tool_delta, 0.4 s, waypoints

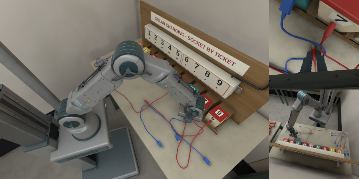R 217 759 335, 6 99 14, 93 0 -38, 11. Base. Camera 784, -8 80 59, 99 10 0

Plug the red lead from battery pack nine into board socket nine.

R488500482500500500489 B500500500
